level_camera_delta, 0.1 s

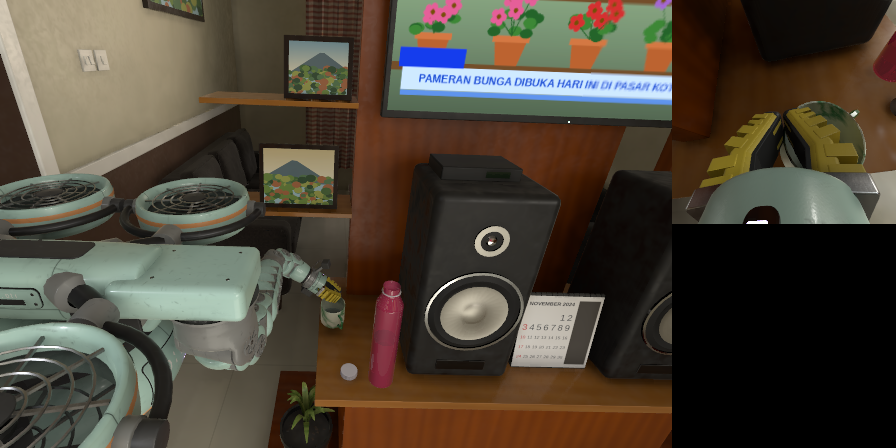R 28 722 963, 82 58 -2, -3 0 -100, 0. Camera 844, 2 43 90, 100 -4 0

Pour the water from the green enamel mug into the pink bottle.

R500487500500500500499
